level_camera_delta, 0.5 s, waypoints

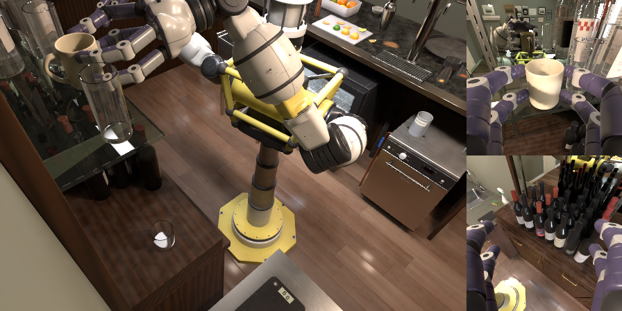R -376 624 1242, -17 50 -85, -98 2 21, 202, tips 29 -117 235, 29 116 235, -29 116 235, -29 -116 235. L -295 399 635, -87 18 -45, -46 0 89, 73, tips 29 50 234, 29 -48 234, -29 -45 234, -29 46 234. Camera 1059, 2 75 67, 100 -3 0

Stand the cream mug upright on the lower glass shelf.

R501500500500500500500 L486505493499500502485t500491498i500515497m500514497r500485496
